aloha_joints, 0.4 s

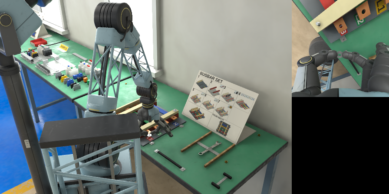R joints 26 22 -7 135 4 23 53, 432 -243 82, -1 -2 -100, 0 -100 2, 12, tips 0 -20 157, 30 111 168, 0 15 160, -30 111 168. Torso joints 480. Base. Camera -882 -93 1066, 86 -9 -49, -13 -99 -4
[0.450, 0.385, -0.130, 2.365, 0.076, 0.394, 0.932, 0.08, 0.000, -0.020, 0.157, 0.030, 0.111, 0.168, 0.000, 0.015, 0.160, -0.030, 0.111, 0.168, 0.480, 0.000, 0.000, 0.000]

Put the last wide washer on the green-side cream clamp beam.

[0.247, 0.412, -0.182, 2.276, 0.148, 0.464, 1.243, 0.06, 0.000, -0.020, 0.157, 0.030, 0.111, 0.168, 0.000, 0.013, 0.159, -0.030, 0.110, 0.168, 0.480, 0.000, 0.000, 0.000]
